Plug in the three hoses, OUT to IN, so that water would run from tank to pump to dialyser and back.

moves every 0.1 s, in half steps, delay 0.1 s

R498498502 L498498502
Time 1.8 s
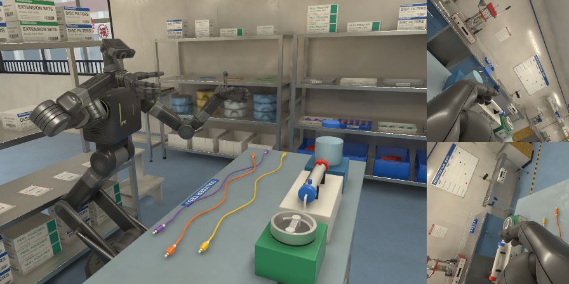C517 R449528544600496498499532405096t515488623i521606624m504606625r487607622l472604602e362552512 L522556645477488404403496524096t515512623i521394624m504394625r487393622l472396602e455618706

B503498499
B510493496
B519485491
B528477487
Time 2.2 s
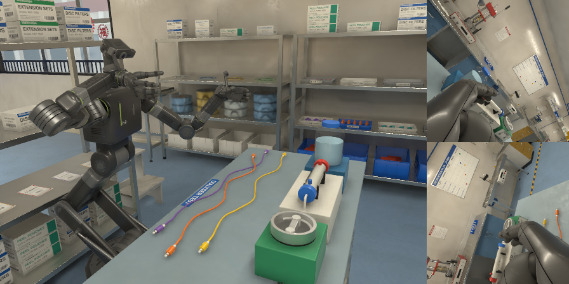C517 R449527543600496497499531405096t515488623i521606624m504606625r487607622l472604602e363552510 L524556643476488404403497525096t515512623i521394624m504394625r487393622l472396602e457618704

B536471484
B543466480
B547462478
B550459477
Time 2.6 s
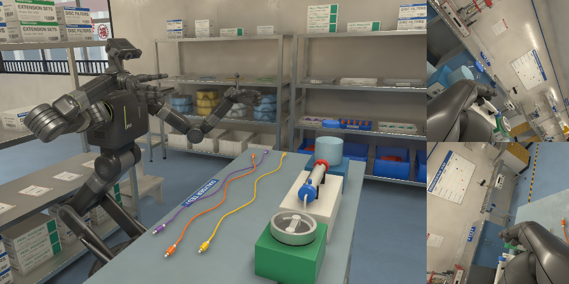C517 R457527516600496491492532405096t515488623i521606624m504606625r487607622l472604602e368552490 L537556612470488405405496531096t515512623i521394624m504394625r487393622l472396602e474618676

B550459477
B550460477
B546463478
B543466480
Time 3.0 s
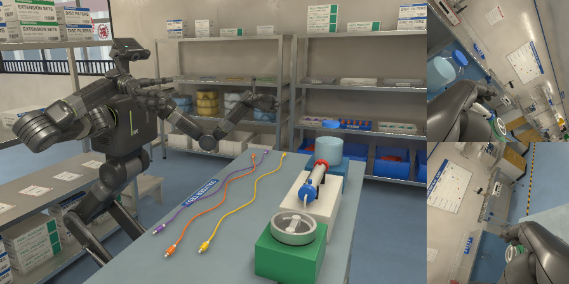C517 R463528490599496485487532406096t515488623i521606624m504606625r487607622l472604602e372552473 L549556581464488407407496536096t515512623i521394624m504394625r487393622l472396602e488618654

B536471483
B529477487
B520484491
B511492495
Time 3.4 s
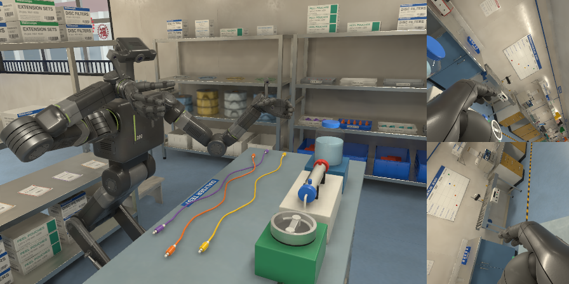C517 R466528469598496480482532407096t515488623i521606624m504606625r487607622l472604602e375551454 L556556555459488409409496541096t515512623i521394624m504394625r487393622l472396602e501618628

hold
hold
hold
hold
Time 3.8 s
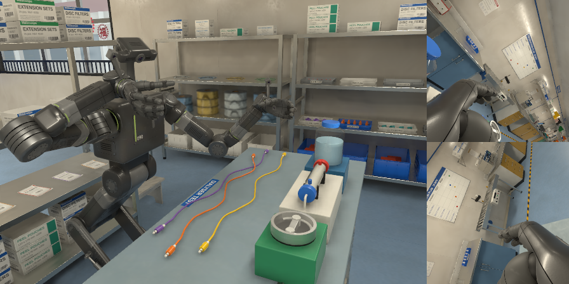C517 R465527470598496480482531407096t515488623i521606624m504606625r487607622l472604602e375551453 L556556555459488409409497541096t515512623i521394624m504394625r487393622l472396602e501618627

hold
hold
hold
hold
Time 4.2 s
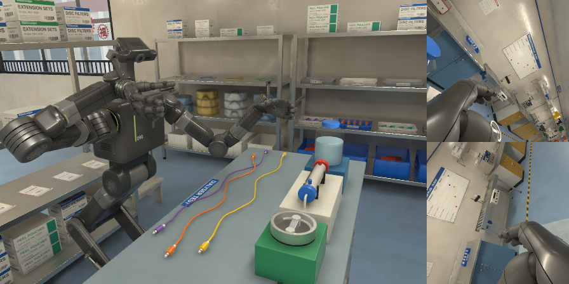C517 R466528468598496480482532407096t515488623i521606624m504606625r487607622l472604602e375552453 L557556554459488409409496541096t515512623i521394624m504394625r487393622l472396602e501618626

hold
R501498504
R505504503502496502500
R513512506507492505500
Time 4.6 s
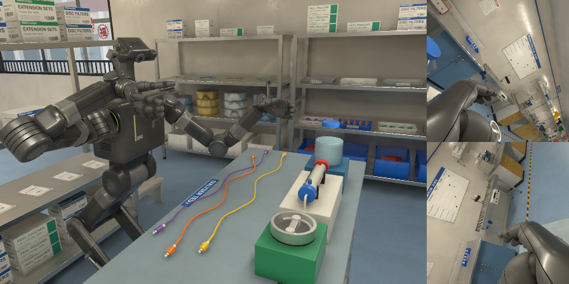C517 R466528469598497481483532407096t515488623i521606624m504606625r487607622l472604602e375552453 L557556554459488409409496541096t515512623i521394624m504394625r487393622l472396602e501618626

R522522511511486508500
R531532518516480510500
R538542525522474511500
R543550532528468514500
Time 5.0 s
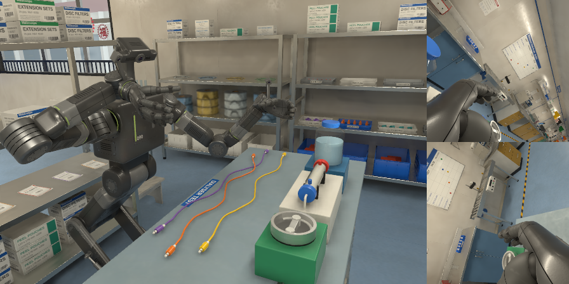C517 R471533471600503491490539408096t515488623i521606624m504606625r487607622l472604602e375553453 L557556554459488409409496541096t515512623i521394624m504394625r487393622l472396602e501618626

R546552540534464513500
R545554548542460512500
R545550556550458509500e505526495
R542542563557458506500
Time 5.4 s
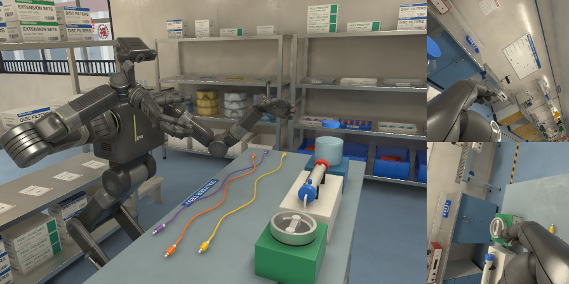C517 R480545480598510517508561421096t515488623i521606624m504606625r487607622l472604602e375555452 L557556554459488409409496541096t515512623i521394624m504394625r487393622l472396602e501618626

R538530563567458500500
R533512558574462495500
R529492546581466488500
R526472526585474484500
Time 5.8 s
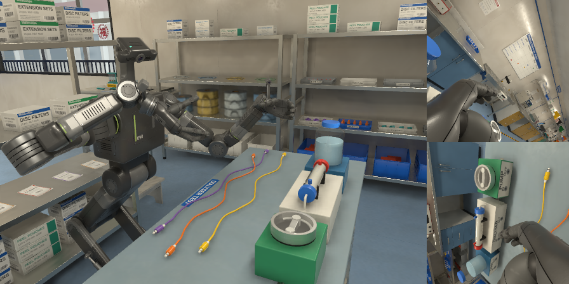C517 R488549493589494544525589462096t515488623i521606624m504606625r487607622l472604602e375561452 L557556554459488409409496541096t515512623i521394624m504394625r487393622l472396602e501618626

R526456500590484479500
R528446468593496474500
R528444431595506472500
R525450395597518472500
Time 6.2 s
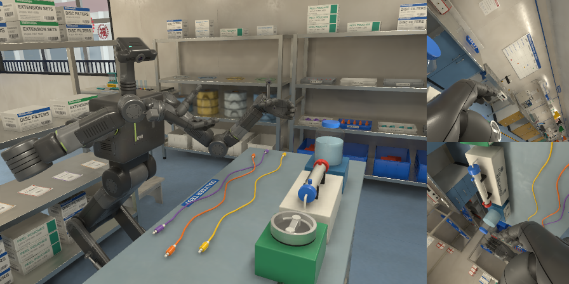C517 R494538488580448530544585529096t515488623i521606624m504606625r487607622l472604602e373567452 L557556554459488409409496541096t515512623i521394624m504394625r487393622l472396602e501618626

R520464362593530472500
R512486334589540475500
R501510314586550479500
R487538304583556484500e486516504
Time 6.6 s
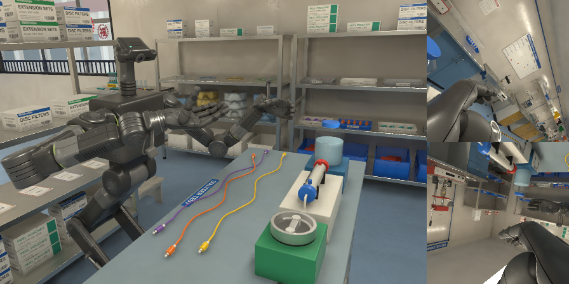C517 R496534453569433471568546557096t515488623i521606624m504606625r487607622l472604602e371572452 L557556554459488409409496541096t515512623i521394624m504394625r487393622l472396602e501618626

R469562306575560489500e486516504
R455586317570560494500e484516504
R440600329564562499500e486510504
R430608351557560502500e488510504
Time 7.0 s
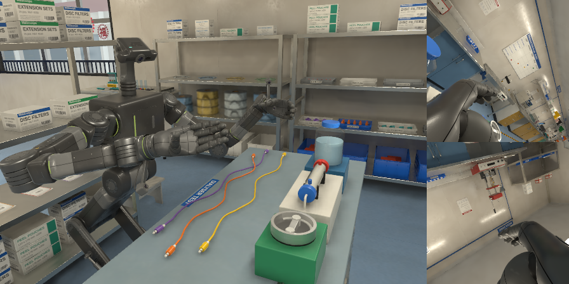C517 R489548418546453425588519543096t515488623i521606624m504606625r487607622l472604602e369574453 L557556554459488409409496541096t515512623i521394624m504394625r487393622l472396602e501618626

R423610376549556505500e488508504
R423602402544550508500e492508503
R426592424538546509500e494508503
R435582443531538508500e496508503
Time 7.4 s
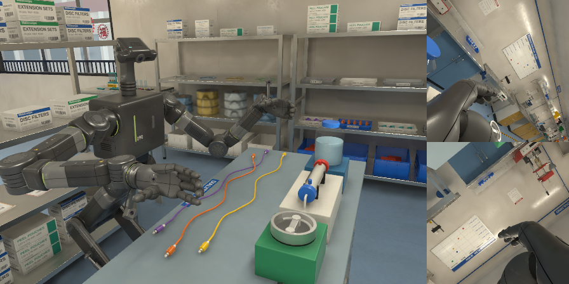C517 R472571393514483402598513512096t515488623i521606624m504606625r487607622l472604602e366576454 L557556554459488409409496541096t515512623i521394624m504394625r487393622l472396602e501618626

R446566461525530506500e494508503
R458546474517522506500e498502500
R472530486511514504500e498502500
R485512496507508503500
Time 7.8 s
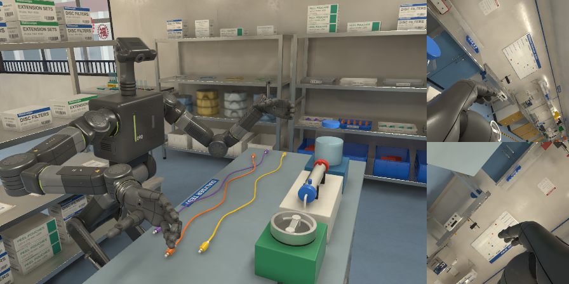C517 R461584385495499400599516495096t515488623i521606624m504606625r487607622l472604602e365577454 L557556554459488409409496541096t515512623i521394624m504394625r487393622l472396602e501618626

hold
R499496504
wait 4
R499494504
R499492504
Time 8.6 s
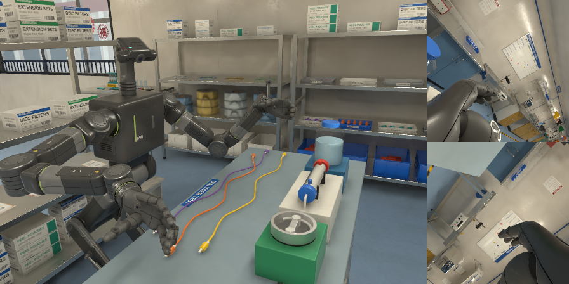C517 R460585384493501400598518493096t515488623i521606624m504606625r487607622l472604602e365577454 L557556554459488409409496541096t515512623i521394624m504394625r487393622l472396602e501618626

R499492504
hold
hold
hold
Li499500500m500504500
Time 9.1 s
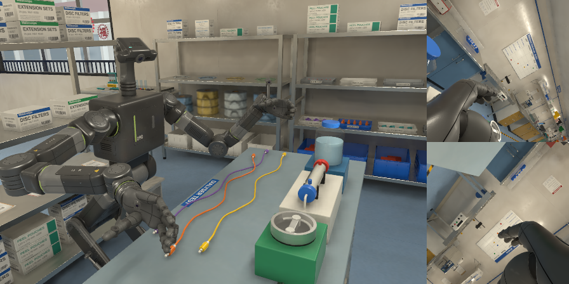C517 R460585385493501400598517493096t515488623i521606624m504606625r487607622l472604602e365577454 L557556554459488409409496541096t515512623i521394624m504394625r487393622l472396602e501618626

Li498500500m500524497r500516501l500505502
Li496500500m501551480r500543492l502529507
Li495500500m502555456r502562465l506558491
Lm502535456r503549448l507559463
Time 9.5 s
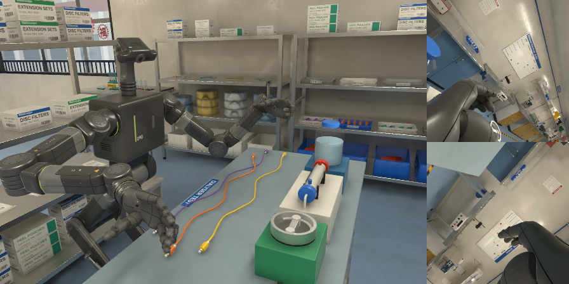C517 R460585385493501400598517493096t515488623i521606624m504606625r487607622l472604602e365577454 L557556554459488409409496541083t515512623i518395624m505433615r487424619l473414608e501618626

Lm501513472r503523457l505534455
Lr501504479l501507468
Lm500501495l500499487
Lr500500496l500500494
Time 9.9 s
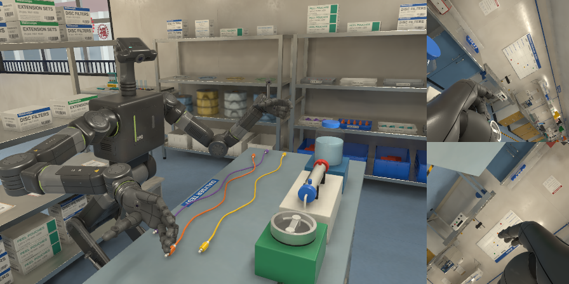C517 R460585385493501400598517493096t515488623i521606624m504606625r487607622l472604602e365577454 L557556554459488409409496541071t515512623i515396624m506456577r490460570l478461563e501618626

Ri499500500m500496500
Ri498500500m500476497r500484501l500495502
Ri496500500m501449480r500456492l502471507
Ri495500500m502445456r502438465l506442491
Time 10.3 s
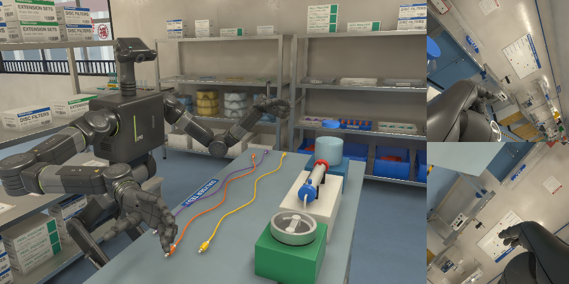C517 R460585385493501400598517493096t515488623i520606624m504591624r487597623l472601604e365577454 L557556554459488409409496541071t515512623i515396624m506456574r490460567l478461559e501618626

Rm502465456r503451448l507441464
Rm501487472r503477457l505466455
Rr501496479l501493468
Rm500499495l500501486
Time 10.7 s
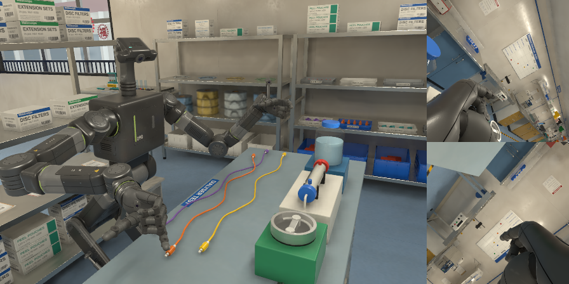C517 R460585385493501400598517494071t515488623i515604624m506544578r490539570l478539565e365577454 L557556554459488409409496541071t515512623i515396624m506456574r490460567l478461559e501618626

Rt500501500i500498500r500501496l500500494 Lt500498501i500502501
R504500512503502495500t500507501i500493501 L497502507505498495500t500493501i500507501
R507506521511502490500t500512501i500488500 L494508513513496490500t500488501i500512501
R515514536520504485500t500514500i500492499 L491516522522492485500t500486501i500512497
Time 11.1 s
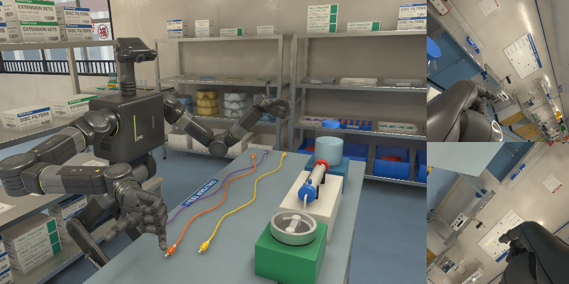C517 R461586386492505400599515493060t515494624i515595627m506544574r490540567l478539560e366577454 L556557555460493409408498540062t515507624i515404626m506456574r490460567l478461559e502618628

R524522551529508480500t500513495 L490524530531488477500i500511492
R535532570539512474500t500512488i500494490 L492536542542486470500i500511485
R541540587546514471500t500512484i500489483 L493546552552486466500t500499497i501511485
R545544601551514472500t501510487i501489484 L499554561558486465500t500496493i501510490
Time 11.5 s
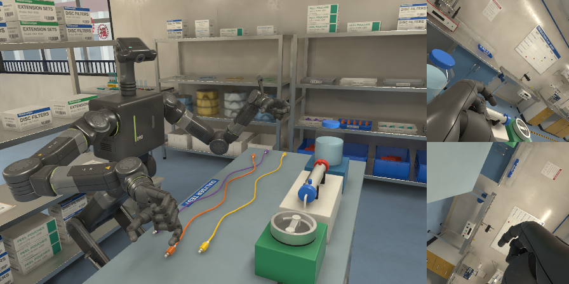C517 R466592396489526404599502489040t516510617i515585621m506544574r490540567l478539560e369581454 L555564561468519407406504533044t515496625i516419614m506456574r490460567l478461559e502617636

R548544608552516472500i501490491 L504558568559488463500t500490486i500503496
R549542612551516476500i500497497 L509562574562490465500t500489484i500503499
R549542614550516481500t500505499i500496499 L514564579562492467500t500490488i500503500
R547538614546516485500t500503499r500500499e577542513 L520564584562494471500t500495497i500501500
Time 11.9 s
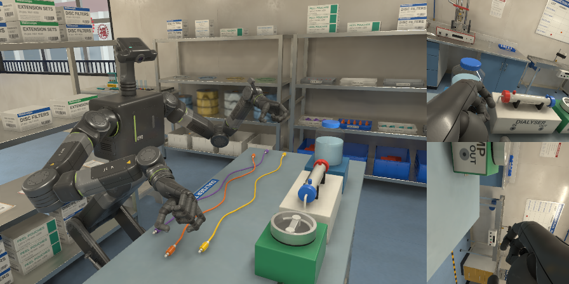C517 R476603418488559420597490478027t517518607i516575608m506544574r490540567l478539560e381590454 L557578574486561422406515529029t516485610i516425608m506456574r490460567l478461559e502613652

R545536617545518487500t500501500i500499500 L525566589565494472500t500499501i501505499m500500499r500499499
R543530615541518490500i500499500 L528566593565496472500t501497499i500501500m500501500
R541530615539516492500t500503500i501496499m500500498r500500499l501500499 L530568597565498474500t500501499i500502500m500500499
R536522604534514495500t500502500i500499500m500499500r499500500l501500500 L535566600568500478500t500497498i500504499m500500498r500500498l501499498
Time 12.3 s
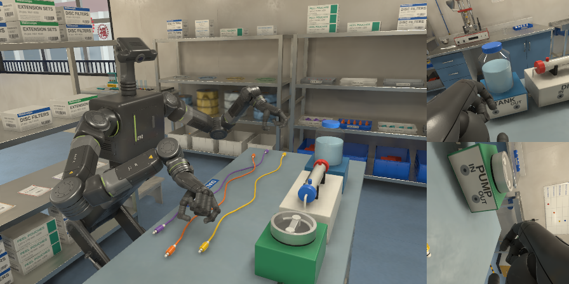C517 R485611442486581443592490463024t516520606i517573607m506544574r490540566l478539560e396598457 L564593593503589455408520534023t516481608i517429607m506457574r490459566l478461559e500607666

R527516589526512498500t500502499i500497499m500499500 L539564601568500482500t500497498i500499500m500500501r500500501l501500500
R520510566518510501500t501500500i499501501m500500501r500500501 L541560601568500484500i500502499m500500501r499500500
R513508545512506500500 L541558601566500484500i500498501r500500501l500500501
R505504523508504501500t500500501i500501501 L540550593563500487500t501500500
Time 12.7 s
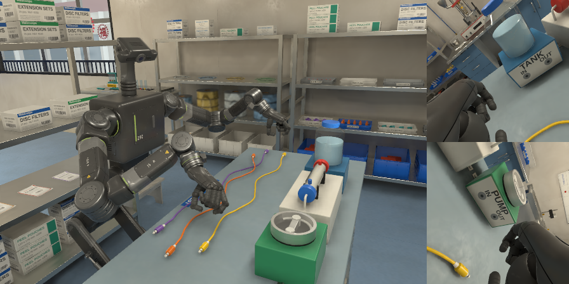C517 R491615459483590459589496455020t517522606i517571607m506543574r490540566l479539559e410604463 L573606615515599500411514542019t516478606i517430607m506457574r490460566l479461559e498601676

L536542580553500492500i500498501
R498498500 L527528557540500494500
L518518538528500496500
L509508521516500498500
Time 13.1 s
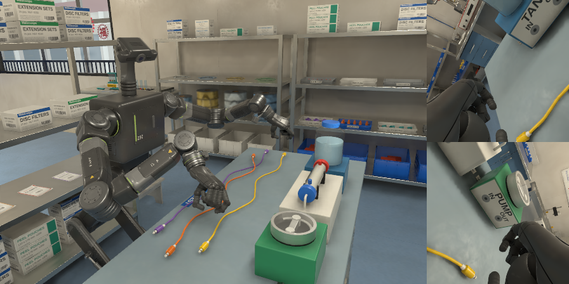C517 R492615461482591461589498454021t517522607i517571608m506544574r490540566l479539560e412605465 L580614631521592532411504546020t517478606i517428608m506456574r490459566l479461559e497597680

hold
L498498500502500500500
hold
hold
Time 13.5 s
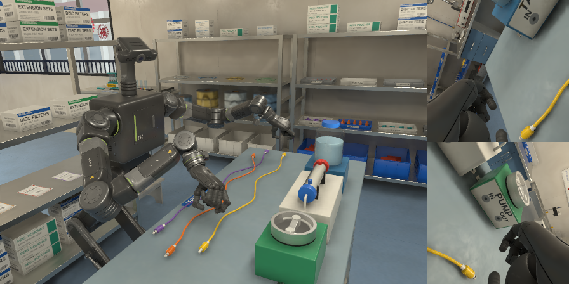C517 R492615461482591461589497454021t517522607i517571608m506544574r490540566l479539560e412605465 L581615633521591537411502546020t517478606i517428608m506456574r490459566l479461559e498597680

hold
hold
R498498498 L496494499
R495500497
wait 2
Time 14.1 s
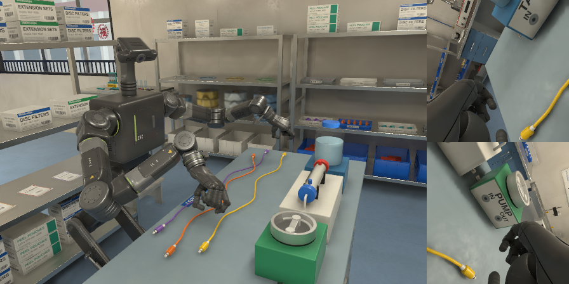C517 R492615460482590461589497454021t517522607i517571608m506544574r490540566l479539560e412605465 L581615633521591537411502546020t517478606i517428608m506456574r490459566l479461559e498597679

hold
R495514497494500501500t500504500i500496500 L499512504504498497500t500497500i500504500
R495532495490502503500t501505500i501495500 L499532510509496495500t500495500i500505500
R493558491483506509500i501495500 L501558518517494491500i500505500
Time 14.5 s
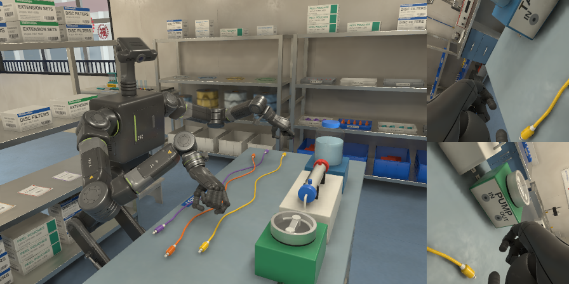C517 R491616460482590460589497454020t517523607i517571608m506544574r490540566l479539560e412605465 L581615633522590537411502546020t517478606i517429608m506456574r490459566l479461559e497597680

R490574487479508511500i500496500e491518507 L503574522521494489500i500505500
R490582489479506511500t500502500i500497500e489520510 L503582522521494489500t500498500i500503500
R490578489483506509500e490520512 L503578518519494491500
R495564495491504505500t499500499 L500562512t500498500
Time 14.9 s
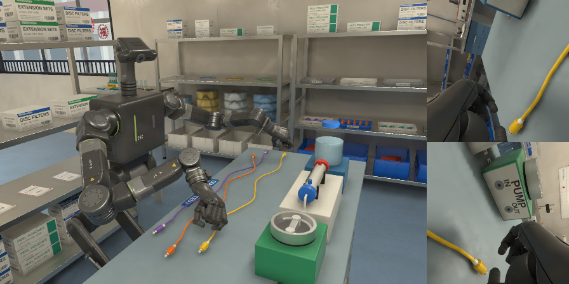C517 R490630457474583450587497450012t518528607i517565608m506544574r490540566l479539560e410609466 L582629638525583549409503542012t517473606i517435608m506457574r490459566l479461559e494601680

R495546497t500501499i501496499m500500499r500500499l500500499 L499544504506498497500t500500499i500503499
R498524498498500500500i500497500m501500500r499500500l500501500 L498526500t501500500i500503500
R498512498t500504500i500495500m500500501r499500500 L498512498t501496500i501505500
R498504498t500504500i500495500m500500501r500500501l500500501 L498502500t500496501i500505500
